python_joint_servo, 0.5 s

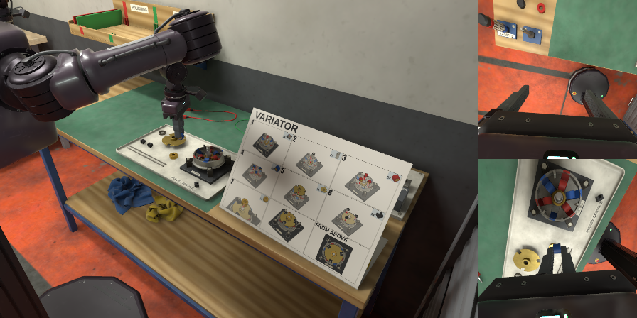R joints 108 40 -116 104 -72 10 45, 472 -181 120, -1 0 -100, -95 -30 0, 14. L joints 8 129 -9 114 -74 36 113, 360 453 280, 0 0 -100, 0 -100 0, 110. Torso joints 717. Base. Camera -254 -843 661, 71 43 -56, 52 -86 0
right.servo_j([1.889, 0.696, -2.033, 1.820, -1.262, 0.179, 0.794])
right.gripper.move(0.014)
left.servo_j([0.144, 2.254, -0.156, 1.982, -1.285, 0.622, 1.968])
left.gripper.move(0.110)
torso.move(0.717)
base.move(0.000, 0.000, 0.000)

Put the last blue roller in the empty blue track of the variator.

right.servo_j([1.935, 0.803, -2.120, 1.733, -1.252, 0.204, 1.005])
right.gripper.move(0.000)
left.servo_j([0.144, 2.252, -0.157, 1.982, -1.284, 0.620, 1.968])
